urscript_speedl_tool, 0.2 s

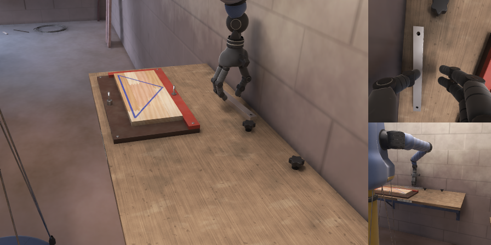R 185 582 1314, -1 100 -1, -92 -1 -39, 42, tips 0 -33 177, 15 32 178, -15 32 178. Base. Camera 1475, 1 48 88, 100 -2 0

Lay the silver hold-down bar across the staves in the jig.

speedl(in_tool([-0.021, -0.021, 0.018, 0.08, 0.00, 0.00]), a=5)
rq_move(184)
set_thumb([0.000, 0.000, 0.000])
set_index([0.000, 0.000, 0.000])
set_middle([0.000, 0.000, 0.000])
set_base([0.000, 0.000, 0.00])
